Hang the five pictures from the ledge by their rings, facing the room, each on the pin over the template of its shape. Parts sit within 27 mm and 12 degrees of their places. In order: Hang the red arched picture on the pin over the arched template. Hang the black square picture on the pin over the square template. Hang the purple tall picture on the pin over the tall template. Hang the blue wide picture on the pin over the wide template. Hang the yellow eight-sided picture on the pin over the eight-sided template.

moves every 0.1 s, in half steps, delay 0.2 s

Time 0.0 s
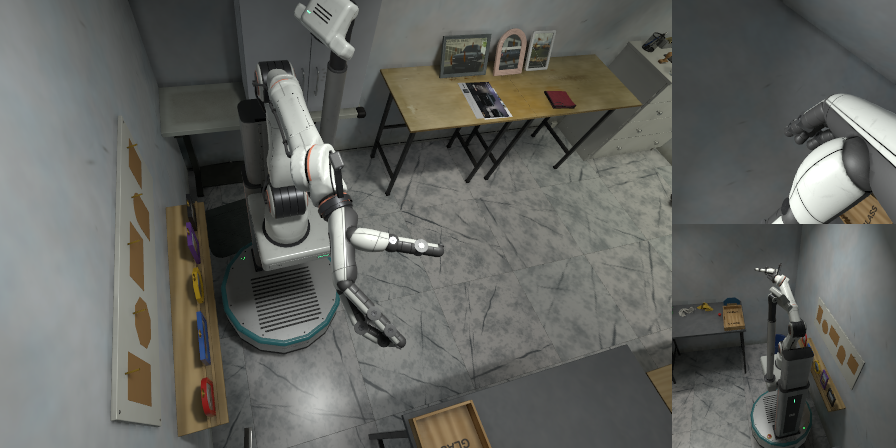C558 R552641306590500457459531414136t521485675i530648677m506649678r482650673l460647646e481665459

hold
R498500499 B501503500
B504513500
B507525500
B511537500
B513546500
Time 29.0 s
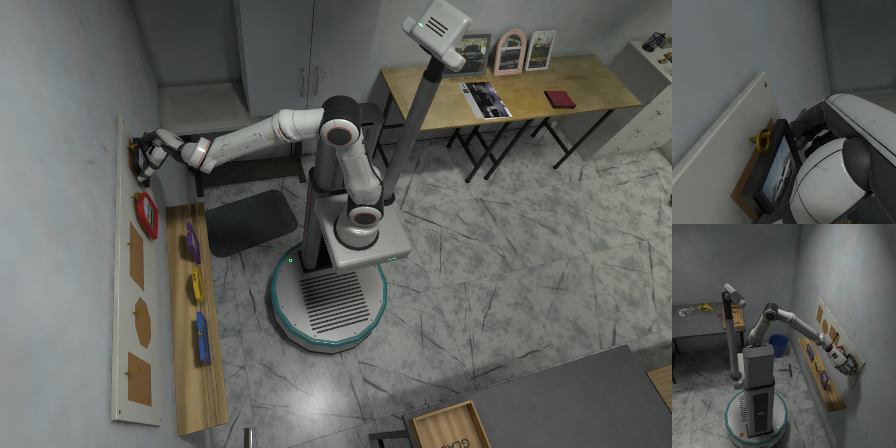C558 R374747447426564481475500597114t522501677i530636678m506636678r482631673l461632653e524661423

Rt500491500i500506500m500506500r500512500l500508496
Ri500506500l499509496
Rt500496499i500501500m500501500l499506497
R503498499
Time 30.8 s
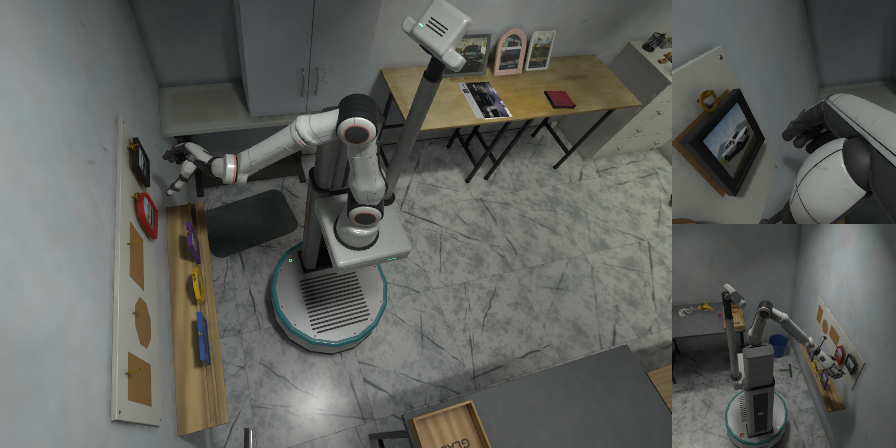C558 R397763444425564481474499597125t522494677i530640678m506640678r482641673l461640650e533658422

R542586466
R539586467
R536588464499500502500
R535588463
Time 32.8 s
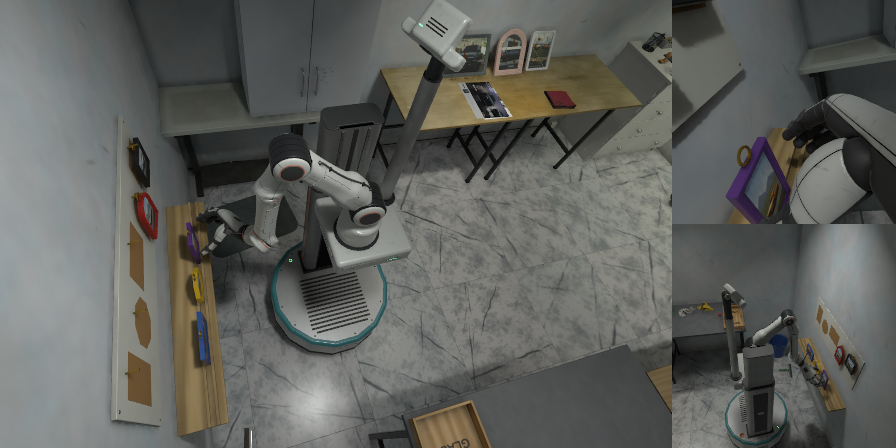C558 R412821422425563480474500597125t522493677i530640678m506640678r482641673l461639650e493683408

R471524491
R477518492
R485514493
R493506497
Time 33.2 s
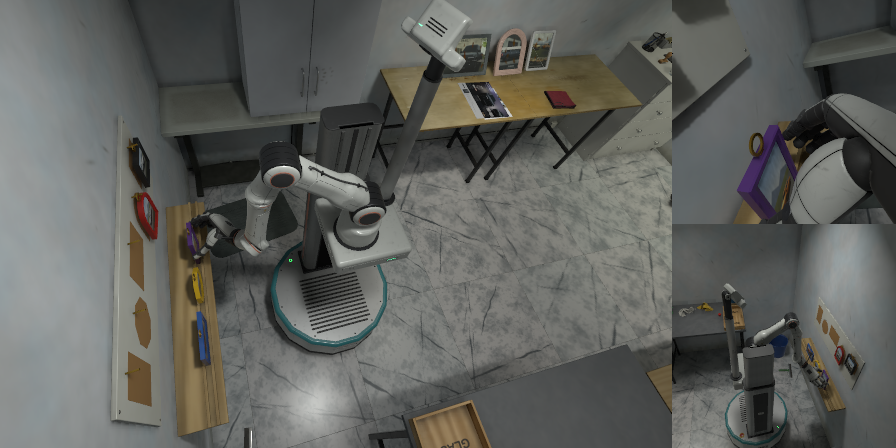C558 R405827420425563480474500597125t522493677i530640678m506640678r482641673l461639650e488689407

hold
hold
Rt500503500i500498500m500497500r500498500l500497501
Rt500509500i500492500m500491500r500492500l500492503
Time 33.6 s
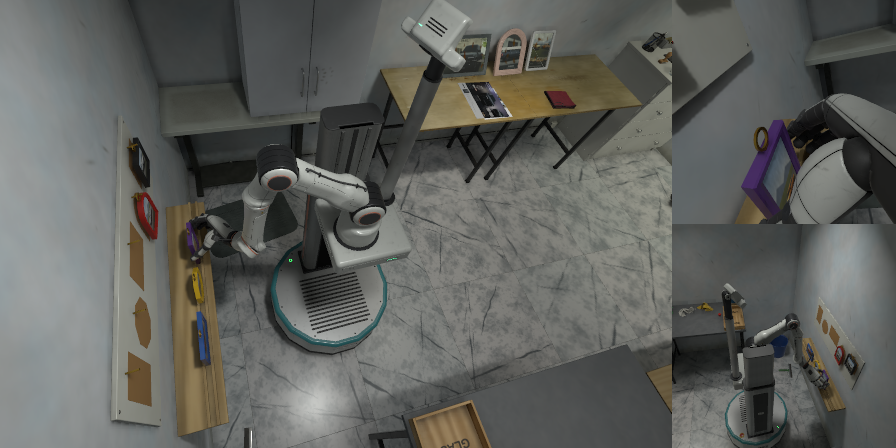C558 R404828420425563480474500597125t522493677i530640678m506640678r482641673l461639650e487691406

Rt500512500i500489500m500488500r500488500l500489504
Rt500512500i500489500m500488500r500488500
Rt499504500i500489500m500490500r500489500l499499500
Rt499504500i500496500m499500500r500495500
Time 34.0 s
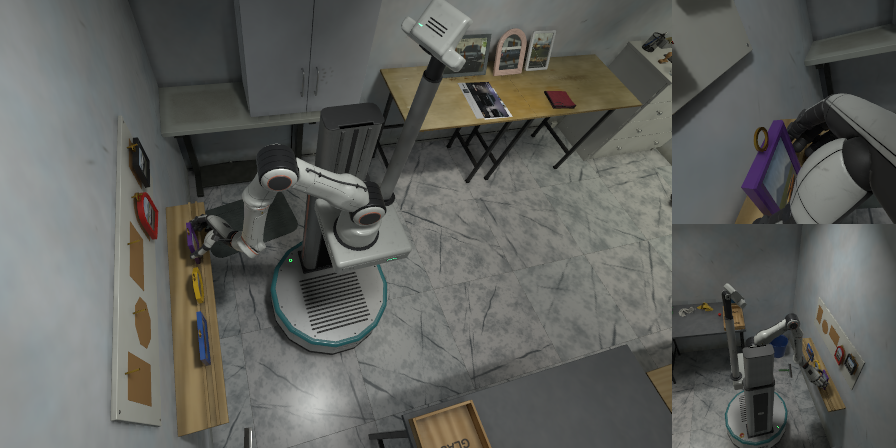C558 R404828420425563480474500597101t522506677i530628678m506628678r482629673l462623656e487691406

Rt500506500m500499500r500496500
Rt501523499i500493500m500496499
Rt502536497i500483500m501490499
Rt502539496i500480500m500488499
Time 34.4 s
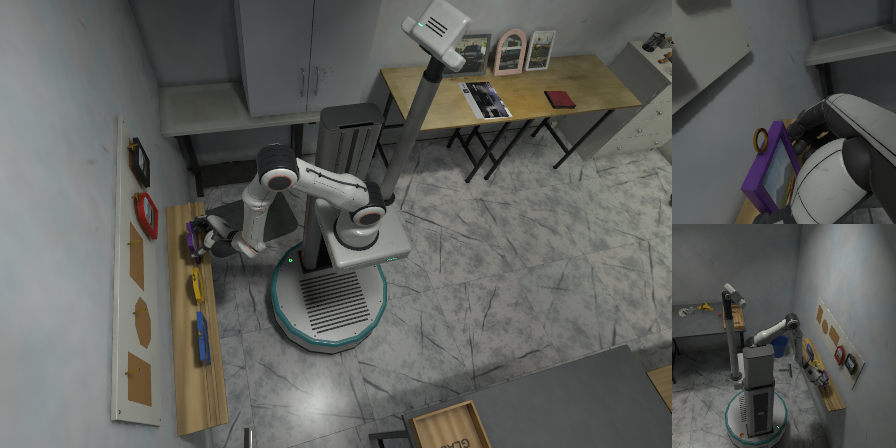C558 R404828420425563480474500597096t521509677i530626678m505626678r483622673l462619657e487691406

Ri499477499m500485499r500499500l499504498
Rt502534496i499478499r500497500l499502498
Rt502533496i499479499
Rt501532497i500480500m501487499
Rt501530497i500481500
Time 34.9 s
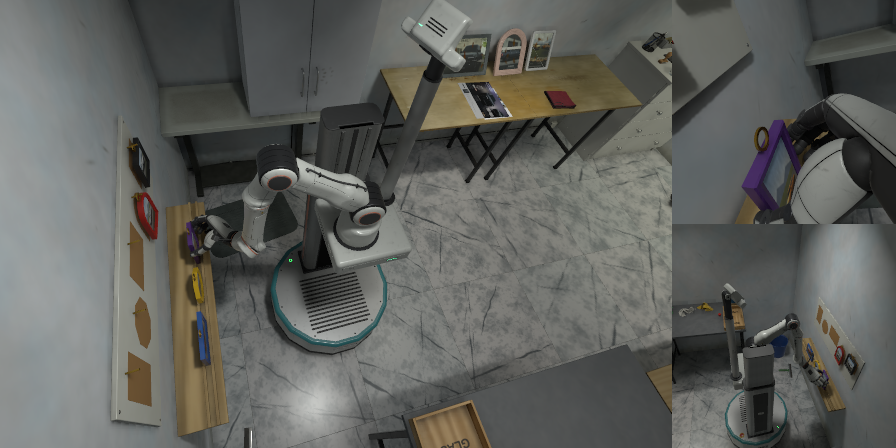C558 R404828420425563480474500597094t522511677i529626678m505626678r483620673l462620656e487691406

R503494499t501529498i500483500m500488499
R503480499t501528498m500488499
R504464500
R518448499
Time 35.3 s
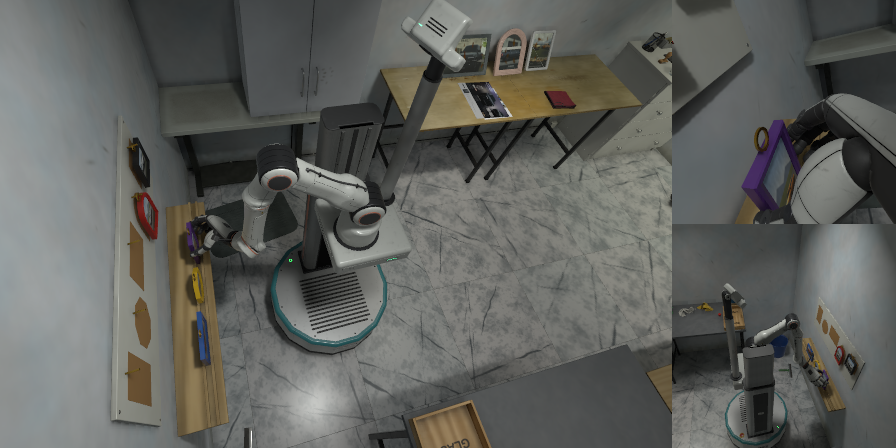C558 R404827420425563480474500597094t522511677i530626678m506626678r483619673l461621655e488689407

R534434498
R553428489
R566428477
R568428457
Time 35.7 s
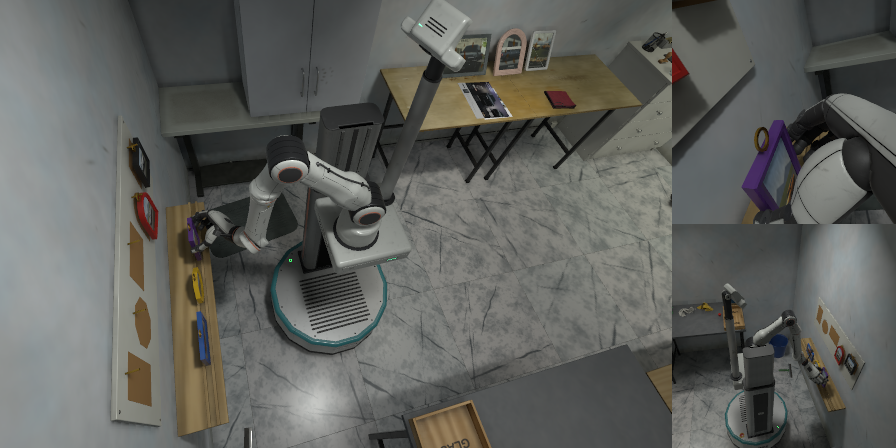C558 R409815419425563480474500597094t522511677i530626678m506626678r483619673l461621655e499677407

R563432441
R550436424
R539442415
R527448407
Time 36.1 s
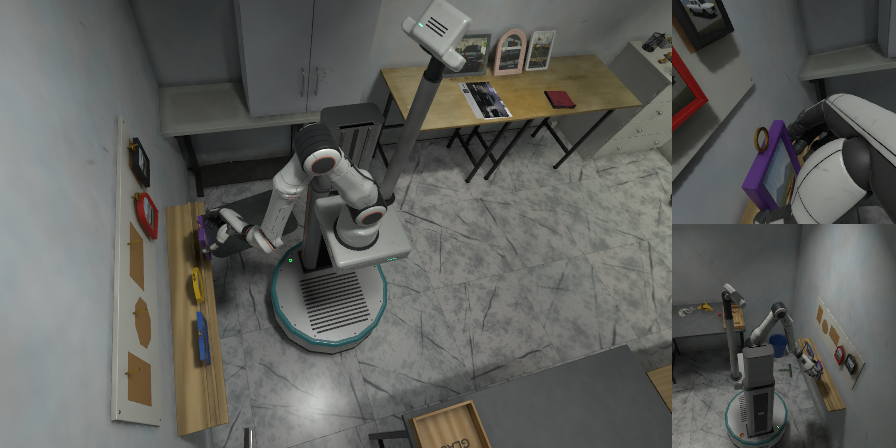C558 R423800409425563481475500597094t522511677i530626678m506626678r483619673l461621655e518666404

R521448402
R513452400499498497500
R507456398
R503456398
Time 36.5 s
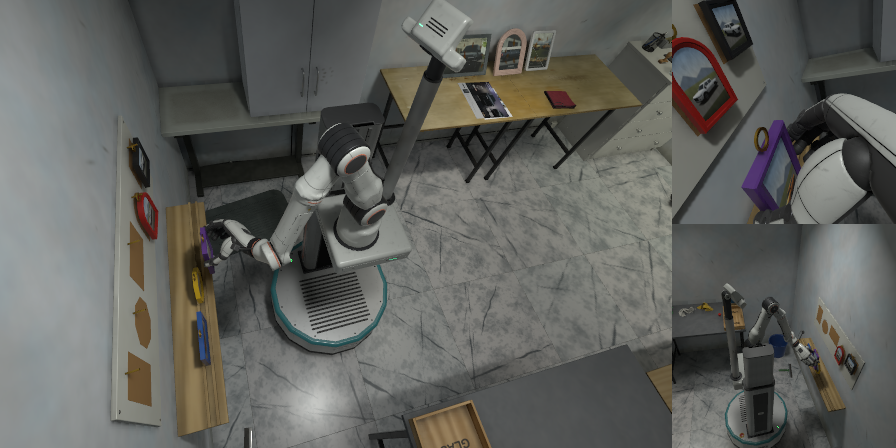C558 R429788389425563481475500597094t522511677i530626678m506626678r483619673l461621655e530662400

R500456394
R499458396
R498458394
R498458395500496500500
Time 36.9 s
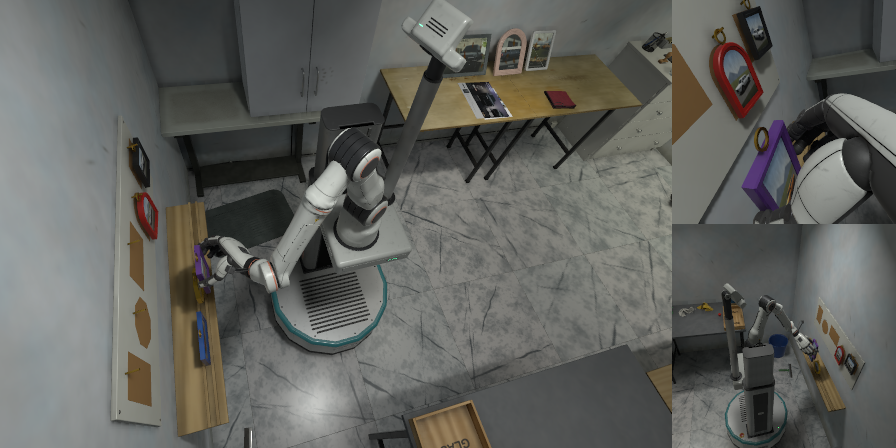C558 R429779367426564481475500597094t522511677i530626678m506626678r483619673l461621655e533662395

R498458395
R499458398498498499500
R499458398
R500456401
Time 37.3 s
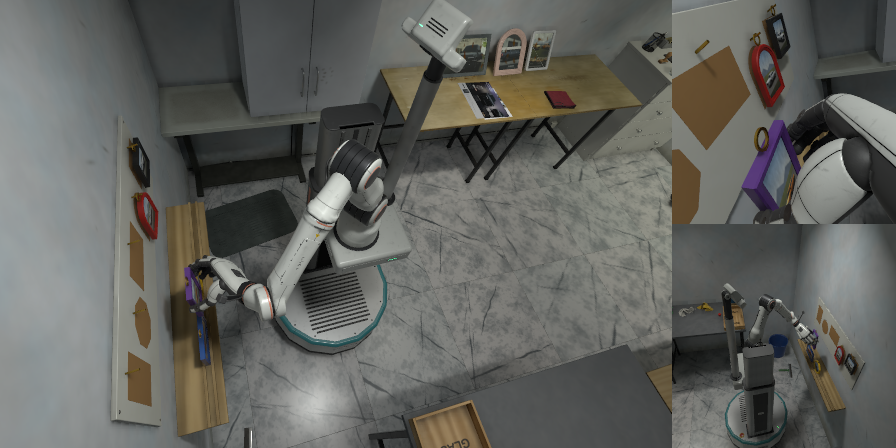C558 R429770345426565481475499597094t522511677i530626678m506626678r483619673l461621655e533665388

R500456401500498500500
R501456402
R502454400
R501454402
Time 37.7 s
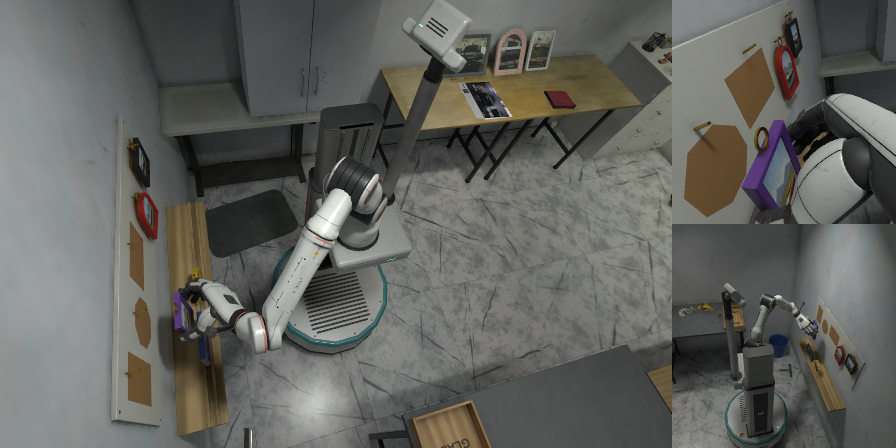C558 R428761322427566482475499597094t522511677i530626678m506626678r483619673l461621655e532670378

R501454403
R498458409497496501500
R496462419
R495470440
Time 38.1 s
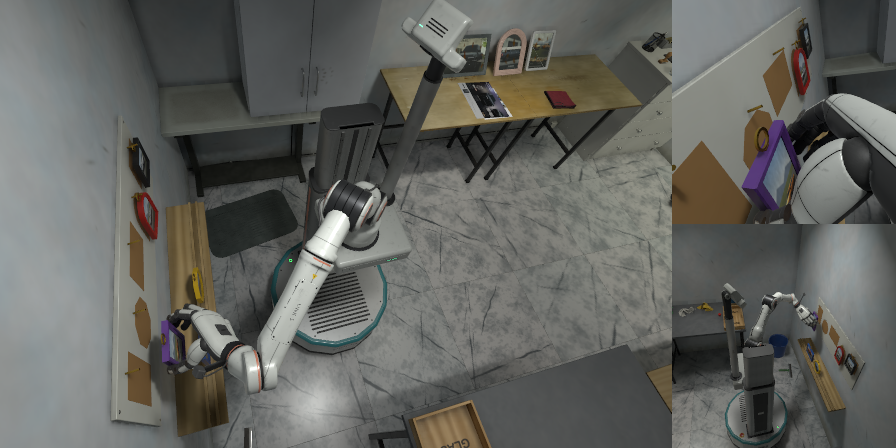C558 R428751300427566482475499597094t522511677i530626678m506626678r483619673l461621655e530679367

R495480463
R497488483
hold
hold
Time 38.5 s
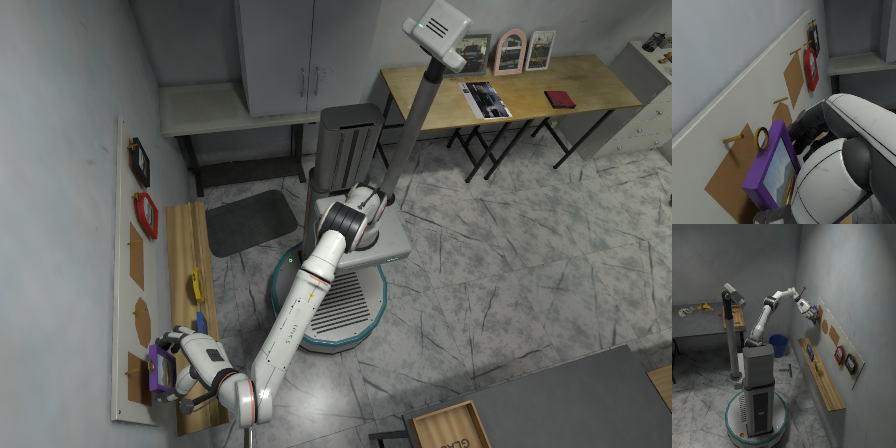C558 R427746288427566481475499597094t522511677i530626678m506626678r483619673l461621655e528685361

hold
hold
hold
R502496505
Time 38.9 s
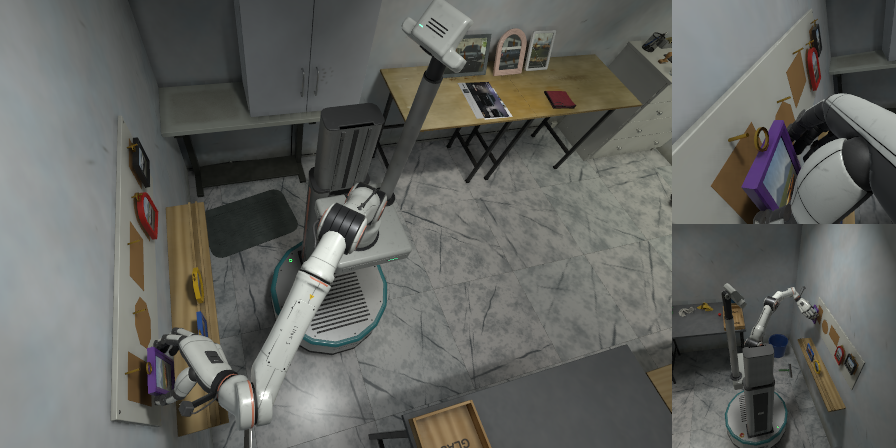C558 R427746288427565480474500597094t522511677i530626678m506626678r483619673l461621655e528685361

R501496507
hold
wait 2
R491492500
R481488498
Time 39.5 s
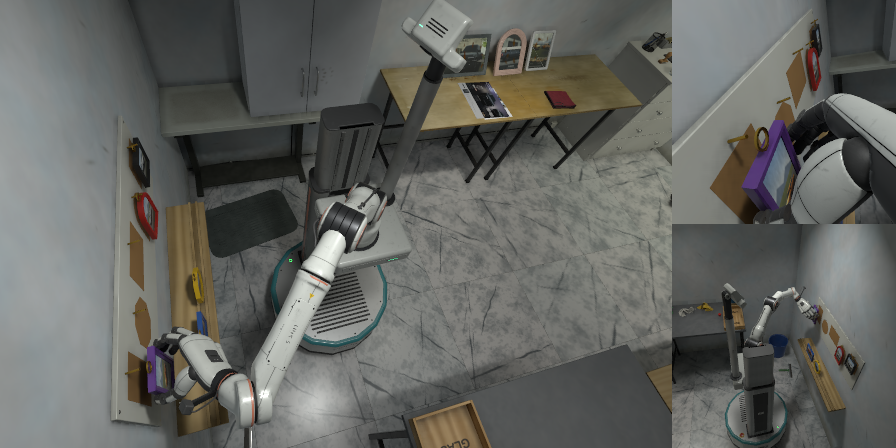C558 R427746288427565480474500597094t522511677i530626678m506626678r483619673l461621655e528684361

R478492496
R479498497t502529498i499482500
R482502496
R484502497
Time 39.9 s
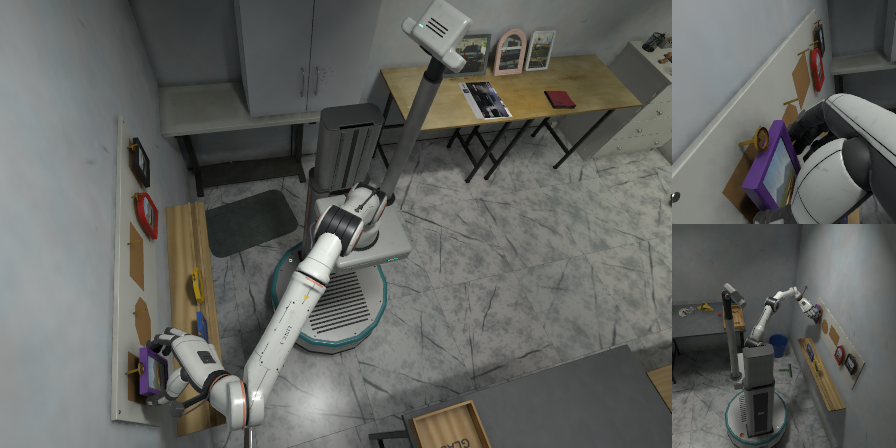C558 R422745287427566481474500597094t522511677i530626678m506626678r483619673l461621655e526687360

R487506499
R489506499
R496510500
R499510502
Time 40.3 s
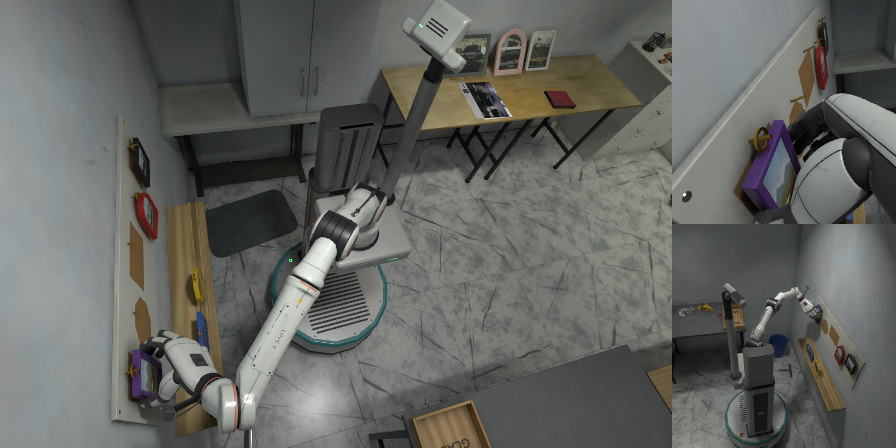C558 R419747286427565481474500597094t522511677i529626678m505626678r483619673l461621655e524690358

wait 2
R498502504t501523498i500486500m501491499
Rt500508500i500495500m500497500
Rt500499500i500501500m500501500r500501500
Rt500499500i500502500m500502500r500502500l500502500
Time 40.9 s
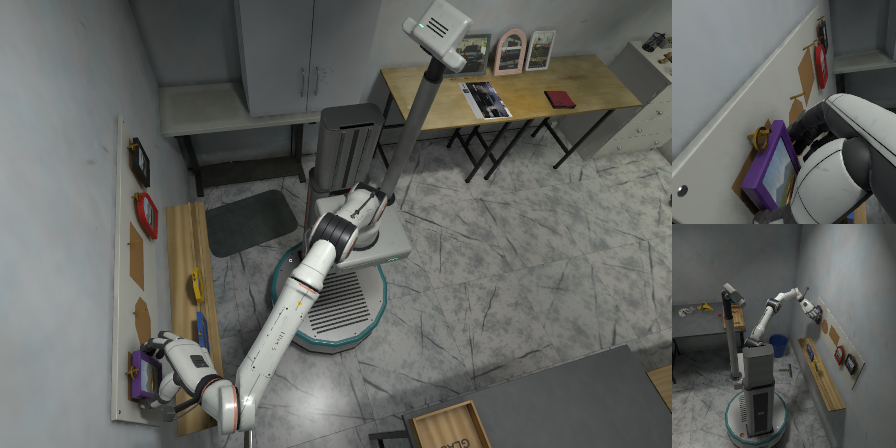C558 R419748286426565481474500597095t523509677i529626678m505626678r483619673l461621655e524691358

Rt500499500i500502500m500502500r500503500l500503500
Rt500499500i500503500m500502500r500503500l500503500
Rt499494500i501506500m500505500r500507500l500505499
R499498502t499489500i501512500m500508500r500514500l500511497
Rt499492500i502512500m500505500l500510497
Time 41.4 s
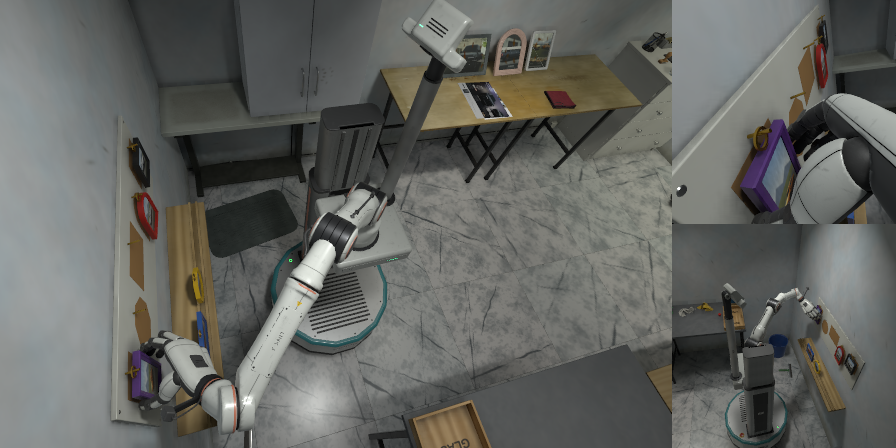C558 R419749286427565481474500597100t523507677i528628678m506629678r483622673l461625655e524691358

Ri502509499
Rl500502499
Rr500501500
Ri501500500
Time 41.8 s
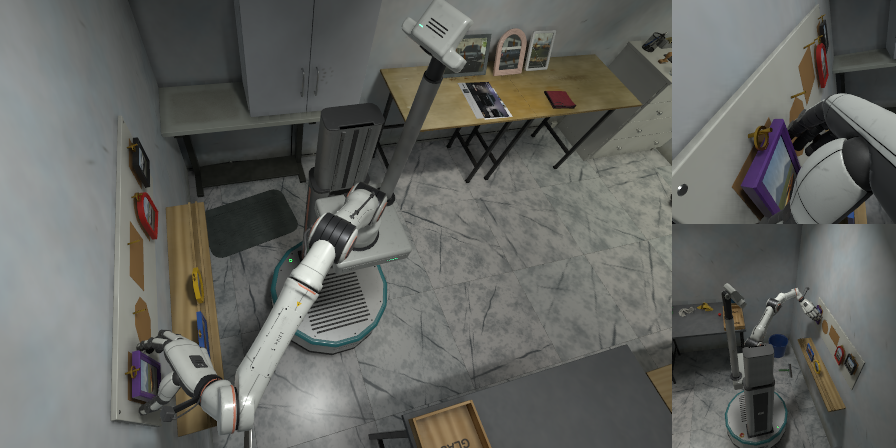C558 R419749286427565481474500597119t521498677i529641678m505635678r482635673l461635652e524691358

Ri501499500
R503498503i501498501
R516496508i501497501
R535496514t500496500i501501501m500504500r500504500l499506497
R554504522t500490500i500507500m500510500r500510500l499509496
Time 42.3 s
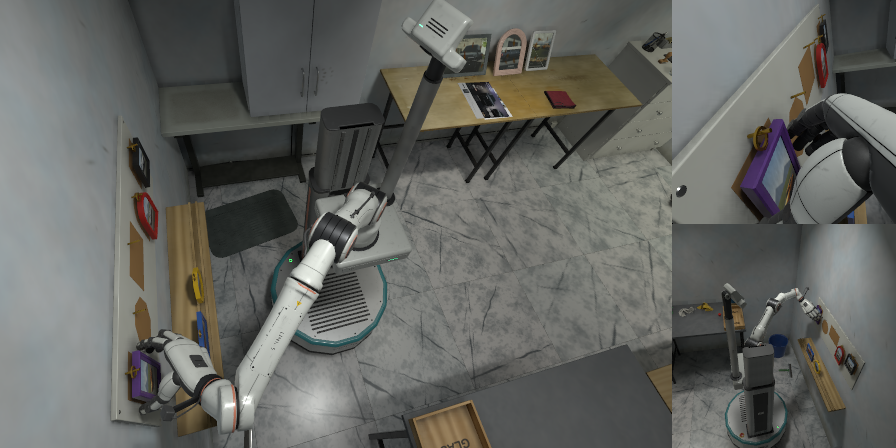C558 R420749286427565480474500597119t521498677i530640678m505635678r482636673l461634652e524690358

R562522533t500486498i499512496m500515499r500514499l499514493
R555550543t500485494i499515493m500516496r500516496l499517490
R541570550500502500500t500484492i500517490m500516493r500516492l501512493
R530582554499502502500t500483490i500522487m500512491r500510493l500513491
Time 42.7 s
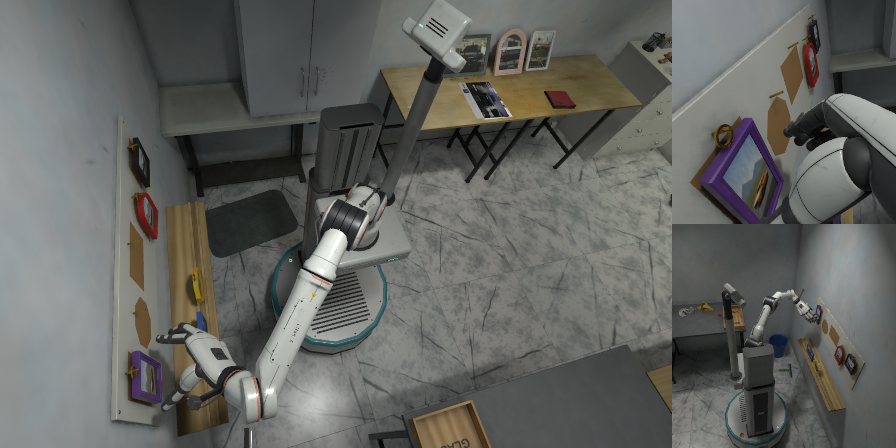C558 R431754293426565480473500596136t521483675i530649677m505651676r482652671l461648645e530681364

R527584552499500502500t506483490i500515487m500511491r500511491l499515488
R522586552501500503500t502489493m500511491r500509493l498512489
R518584552500500504500t498495497i500502497r500509493l499507493
R516588551498500504500t496499499
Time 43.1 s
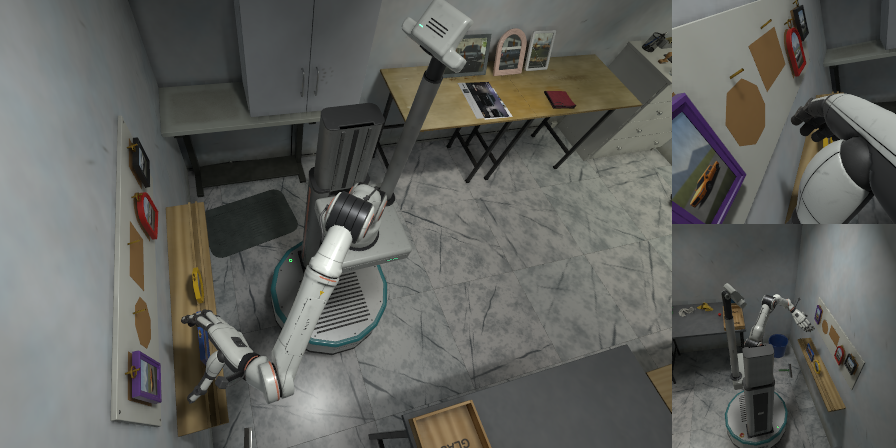C558 R437773304425562479473500596136t525462663i530671662m505667665r482667660l460665632e532679365

R515588553498500504500
R511588552500500504500r500501500
R510588551500500504500
R506586549500500504500
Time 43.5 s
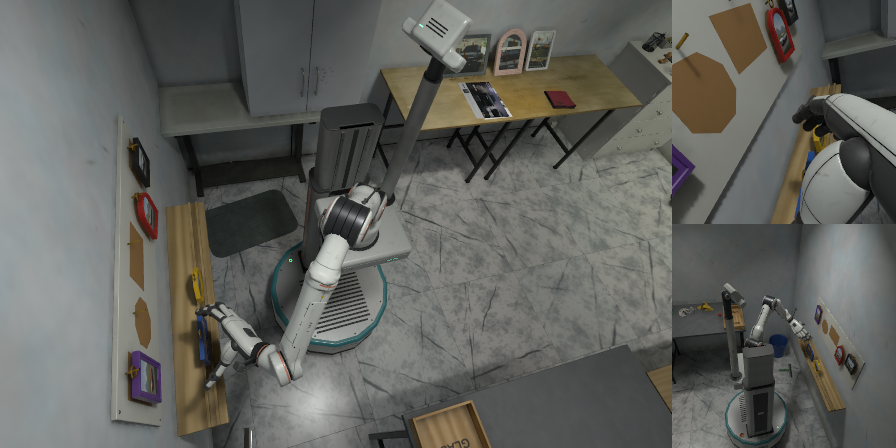C558 R440793315422559477472500596136t522461662i530671661m505671662r482672657l460664633e530683362

R506588549498500504500
R502590547498500504500
R501588547
R499582546501500503500
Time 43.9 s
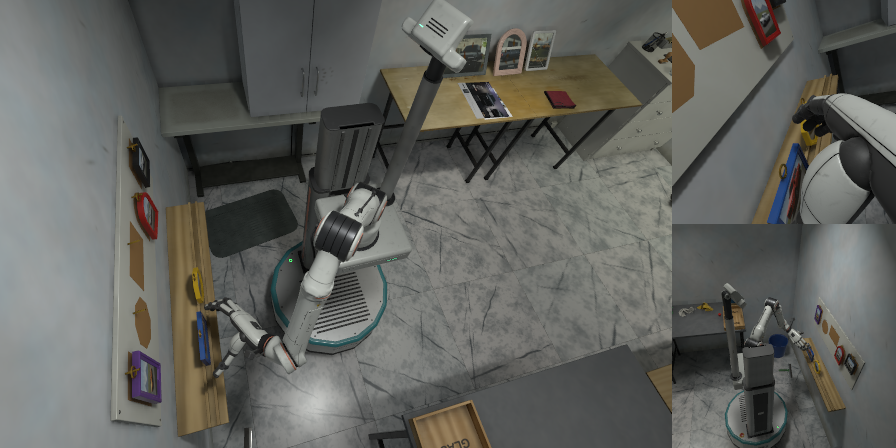C558 R440812325420555476472500596136t522461662i530671661m505671662r482672657l461664633e526692356

R498570539
R498552528
R498532519
R499514511
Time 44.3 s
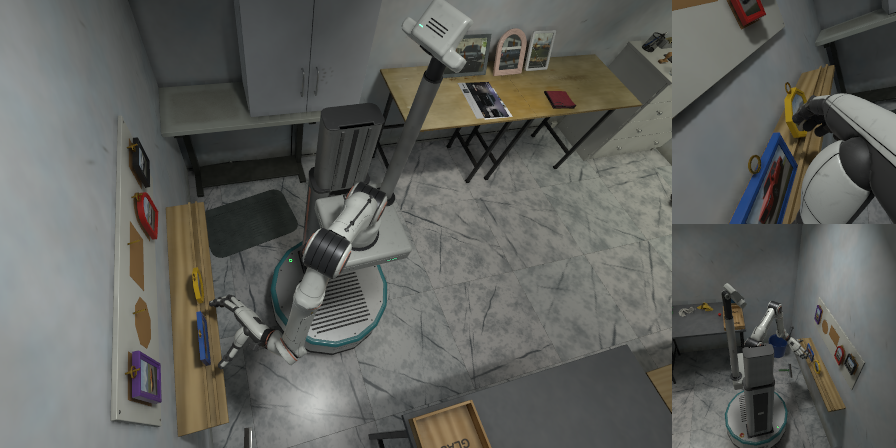C558 R439828333419554476471500596136t521461662i530671661m505671662r482672657l461664633e520702351

R502502505
hold
hold
hold
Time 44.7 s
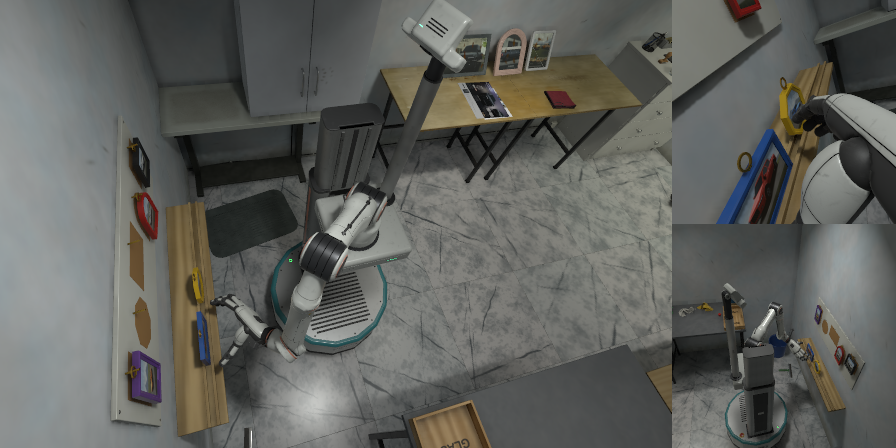C558 R439830334420554476471500596136t521461662i530671661m505671662r482672657l461664633e520703351

hold
R500498500
hold
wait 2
R490508498
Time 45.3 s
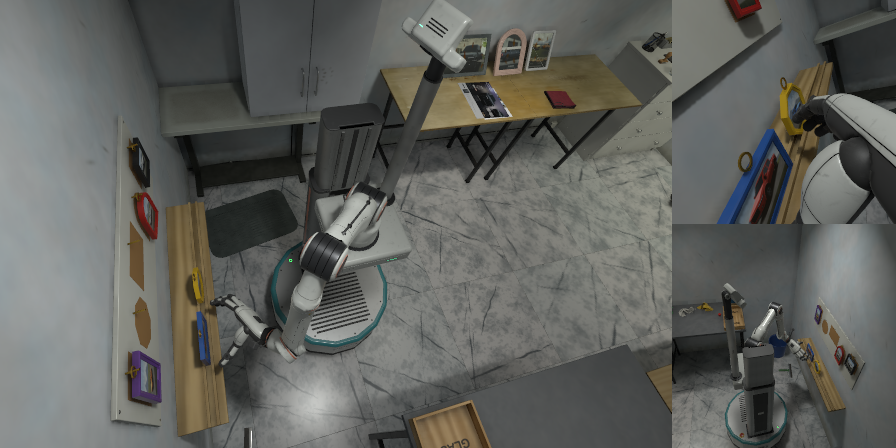C558 R439830334420555476471500596136t521461662i530671661m505671662r482672657l461664633e520703351

R477518494
R462526491
R455530488
R457528489
R463524490
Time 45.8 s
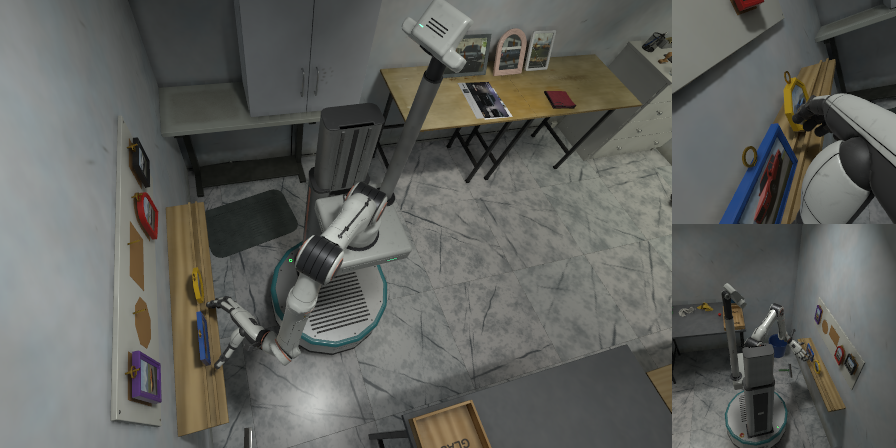C558 R433835332420555477472499596136t521461662i530671661m505671662r482672657l461664633e515710350

R470518493
R480512495t500503501i500497502m500498502r500497502l499500500
R494502499t500503502i500498501m501500500r500496503
R505494503t500511505i500494503m500497501r500494505l500499501
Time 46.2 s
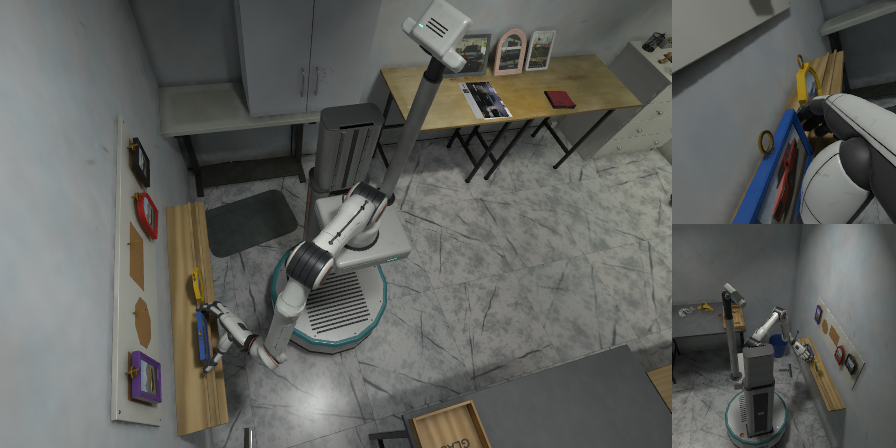C558 R425841330420555477472500596136t522461662i530671661m505671662r482672657l461664633e511716350

R512492503t500505503i500496504m500496504r500497503l500499501
R510492502t500504502i500495505m500494506r500496504l500497503
R507492503i500500501m500491508r500495504l500496503
R509494504i500503498m500495504r500494504
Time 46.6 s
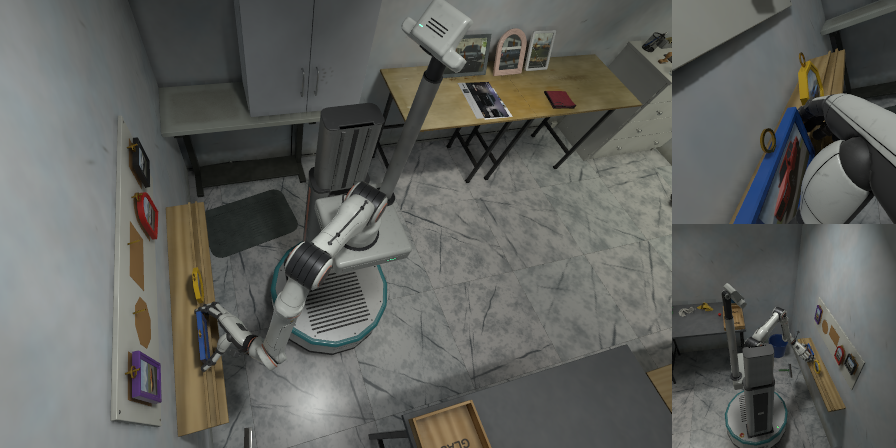C558 R426840330420555476471500596136t521470666i530666665m506668665r482666662l461661636e511715350

R507496503t500501501m500496503
Rt500503502
Rt500506503i500496502m500498500
Rt500513504i500490505m500495501r500497502l500497502
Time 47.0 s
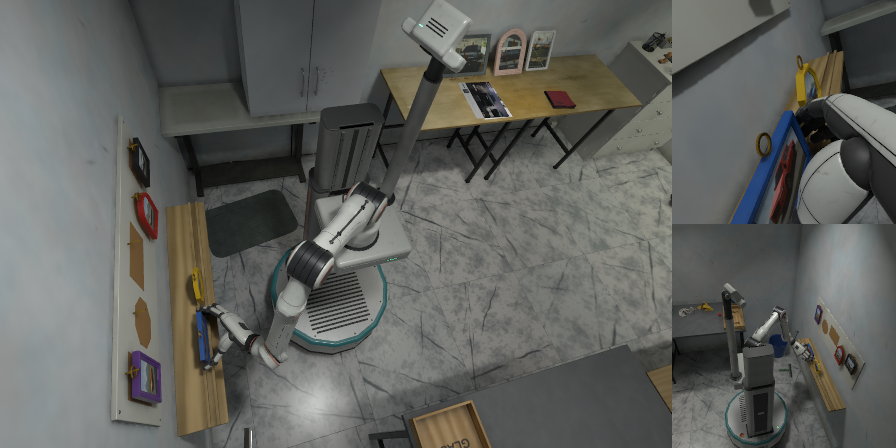C558 R427839331420555476471500596136t521471667i530668664m506660671r482660666l461657639e512714350

Rt500498499i500494504m500495503r500495503l500496503
Rt500495498i500496504m500501500r500495503l500496503
Rt501510503i500497501m500498500r500501500l499500500
Rt501528508i500491502m500494500r500502499
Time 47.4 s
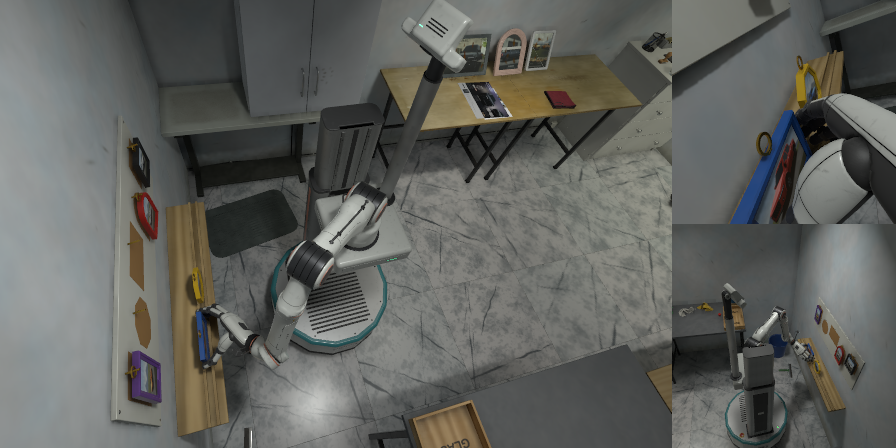C558 R427839331420555476472499596136t521473668i530662668m506658673r483656669l461654641e512714350

Rt501539508i500487503m500490501
Rt500533507i500487504m500488502
Rt499533506i500484506m500485504r500499501l500499501
Rm500484504
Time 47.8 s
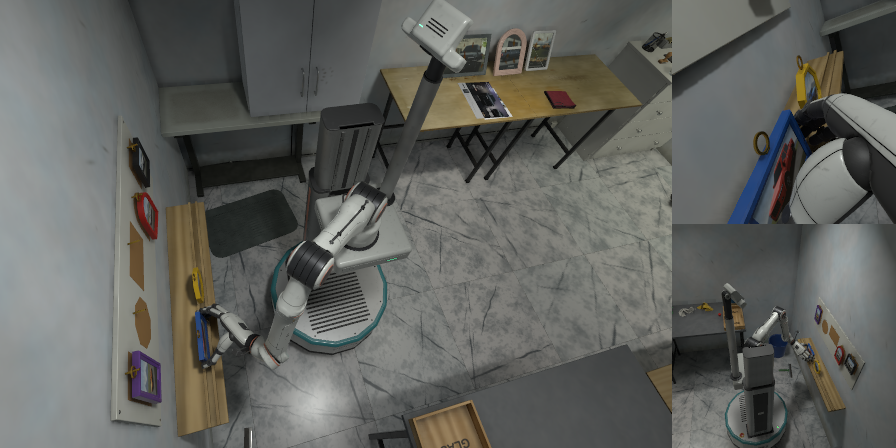C558 R427839330420555476471500596136t522480671i530661668m506661671r482657668l460655640e512714350

Rt499532505
hold
R502490501
R502474501
R500452500
R500434500
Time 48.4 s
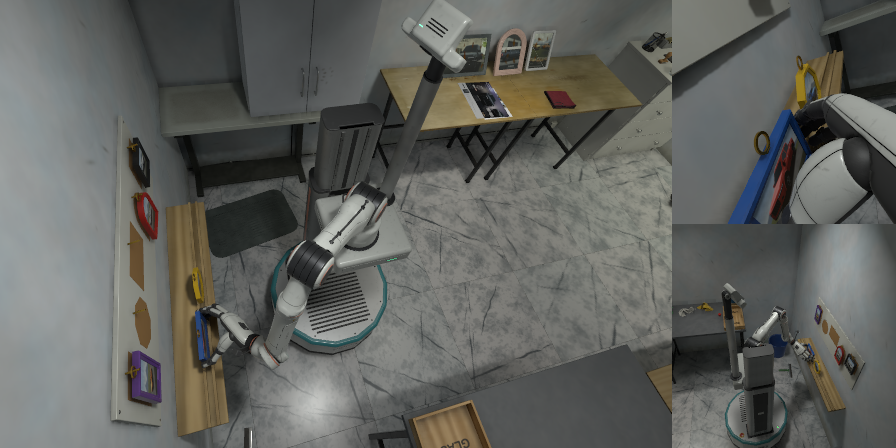C558 R427838331420555476472500596136t521480671i530662668m506661672r482656669l460654641e512712351

R498420504
R496402505
R496394509
R494392513499502502500
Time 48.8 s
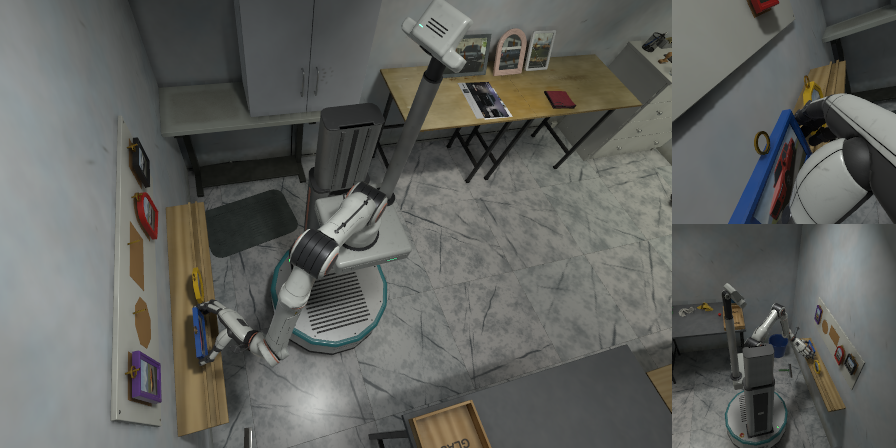C558 R426823331420555476471500596136t521481671i530662668m506661672r482656669l460654641e516698357

R493394521t499530505i500482506m500482503
R490396531
R489398539499502502500
R486404544
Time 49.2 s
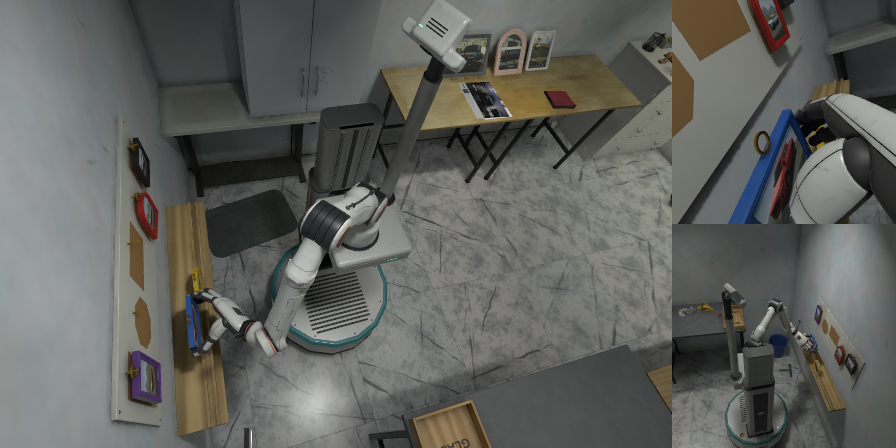C558 R425800334420555476472500596136t521481672i530662668m506661672r483656669l460654641e521681369

R483406552
R482410558500504500500
R479414561
R476414562501502503500
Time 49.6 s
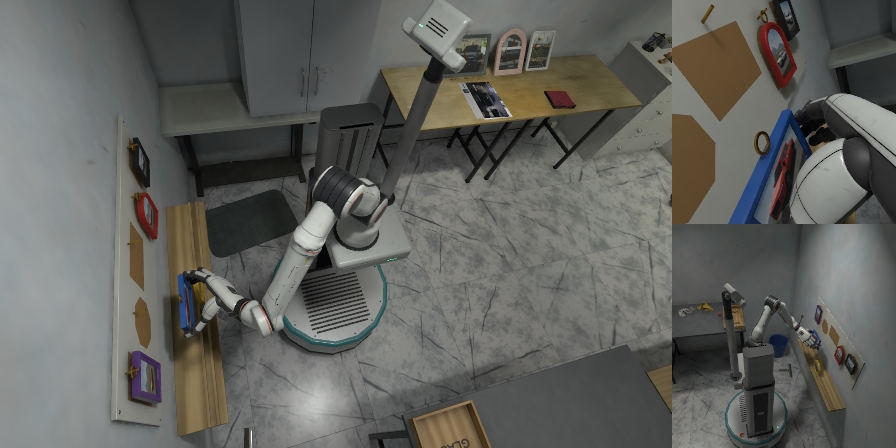C558 R421779344420555476472500596136t521481672i530662668m506661672r483656669l460654641e527669384

R472418560
R466418559
R461420555
R462428549
